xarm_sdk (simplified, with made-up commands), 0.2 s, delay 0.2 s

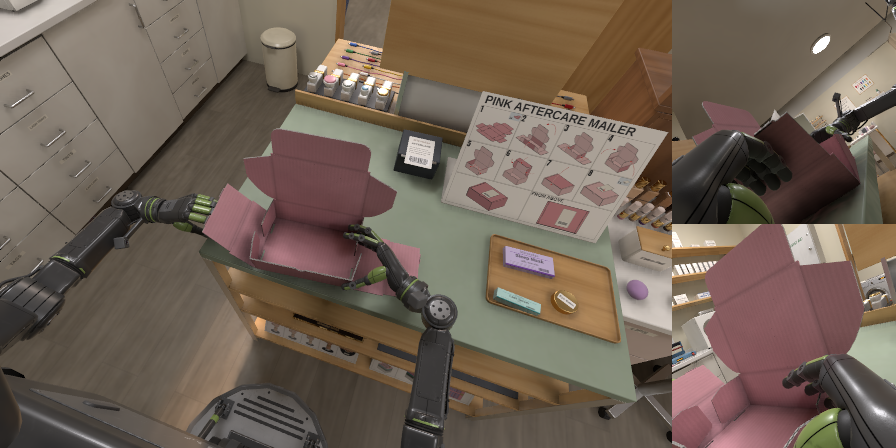R 487 -119 924, -11 92 -38, 92 24 31, 96, tips 15 -14 122, 21 100 125, 4 124 121, -8 107 121, -28 96 106. L 466 206 894, 13 -83 -54, -8 53 -84, 45, tips 15 -17 125, 21 -77 126, 4 -77 125, -13 -79 122, -28 -80 109. Base. Camera 146 -167 1580, 54 13 -83, 32 -95 5
right.set_servo_cartesian([487.0, -119.0, 923.7, 140.7, -60.4, 140.0])
right.set_gripper_position(850)
right.move_thumb(14.9, -14.2, 121.9)
right.move_index(20.8, 99.9, 125.5)
right.move_middle(4.4, 123.9, 121.5)
right.move_ring(-8.1, 107.0, 121.1)
right.move_little(-27.8, 95.9, 106.5)
left.set_servo_cartesian([466.2, 205.8, 893.9, -122.4, -0.2, -171.3])
left.set_gripper_position(397)
left.move_thumb(15.1, -17.0, 124.6)
left.move_index(21.0, -76.9, 125.6)
left.move_middle(4.3, -76.6, 125.2)
left.move_ring(-12.6, -78.6, 121.7)
left.move_little(-27.7, -80.5, 109.0)
base.move(0.0, 0.0, 0.0)

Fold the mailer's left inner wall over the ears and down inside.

right.set_servo_cartesian([487.1, -118.9, 922.5, 141.2, -60.7, 139.6])
right.move_thumb(14.9, -13.7, 122.0)
right.move_index(20.7, 100.0, 125.5)
right.move_middle(4.3, 124.5, 121.1)
right.move_ring(-10.7, 106.8, 121.2)
right.move_little(-27.6, 95.7, 106.5)
left.set_servo_cartesian([465.5, 214.4, 887.5, -119.9, -0.3, -171.3])
left.set_gripper_position(415)
left.move_thumb(14.9, -15.4, 124.7)
left.move_index(21.0, -78.3, 125.6)
left.move_middle(4.3, -77.1, 125.3)
left.move_ring(-12.7, -78.6, 121.1)
left.move_little(-27.6, -80.5, 109.0)
base.move(-0.1, -0.1, 0.0)
